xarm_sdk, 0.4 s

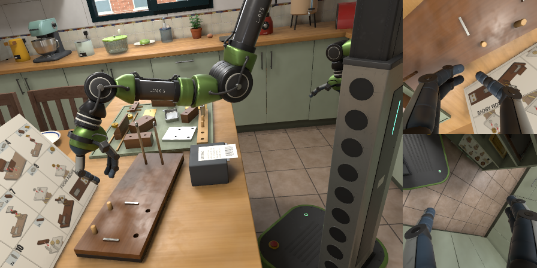R 151 -223 856, 42 -2 -91, 91 -4 42, 126, tips 0 -75 146, 12 74 147, -12 74 147. L 251 744 962, 1 -3 -100, -8 100 -3, 20, tips 0 19 145, 12 -19 147, -12 -18 146. Base. Camera -422 892 1386, 71 -52 -47, -63 -76 -11
right.set_servo_cartesian([150.5, -223.1, 856.0, 155.2, 0.1, 87.2])
right.set_gripper_position(850)
right.move_thumb(0.0, -74.9, 145.6)
right.move_index(11.5, 73.7, 146.7)
right.move_middle(-11.5, 73.7, 146.7)
left.set_servo_cartesian([251.3, 743.6, 962.4, -178.2, 0.2, -175.1])
left.set_gripper_position(137)
left.move_thumb(0.0, 19.2, 145.2)
left.move_index(11.5, -18.8, 146.6)
left.move_middle(-11.5, -17.8, 146.5)
base.move(0.0, 0.0, 0.0)

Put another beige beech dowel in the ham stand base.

right.set_servo_cartesian([150.9, -223.2, 856.0, 155.2, 0.0, 87.2])
right.move_index(11.5, 73.6, 146.8)
right.move_middle(-11.5, 73.6, 146.8)
left.set_servo_cartesian([358.8, 663.2, 980.8, -178.3, 0.1, -188.3])
left.set_gripper_position(138)
left.move_thumb(0.0, 18.6, 146.0)
left.move_index(11.5, -18.5, 146.5)
left.move_middle(-11.5, -17.7, 146.5)
base.move(0.0, -0.2, 0.0)
